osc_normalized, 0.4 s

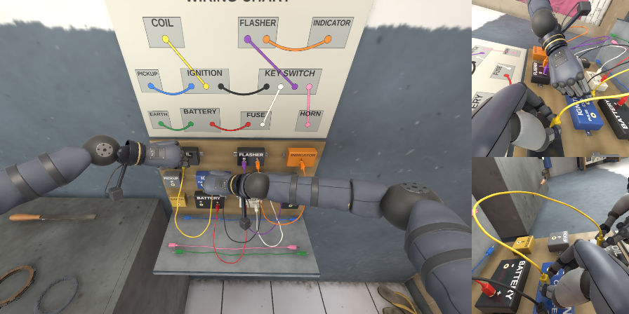R 596 75 232, 64 17 -75, -2 98 21, 0, tips 16 36 124, 16 57 125, 7 45 63, -10 43 56, -22 41 51. L 596 162 341, 61 -20 -77, 5 98 -21, 0, tips 17 -37 124, 16 -58 126, 6 -45 63, -10 -43 56, -22 -42 51. Base. Head 0 39. Camera 134 -1 743, 78 -1 -62, -1 -100 0

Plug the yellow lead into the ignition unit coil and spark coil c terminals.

[0.024, -0.007, -0.004, 0.000, 0.000, 0.000, 0.99, 0.000, 0.054, -0.029, 0.010, -0.049, -0.030, 0.000, 0.000, 0.000, 0.000, 0.000, 0.000, 0.000, 0.000, 0.000, 0.025, 0.010, -0.001, 0.000, 0.000, 0.000, 0.99, 0.001, -0.048, -0.023, 0.007, 0.052, -0.027, 0.000, 0.000, 0.000, 0.000, 0.000, 0.000, 0.000, 0.000, 0.000, 0.000, 0.000, 0.000, 0.000, 0.000]
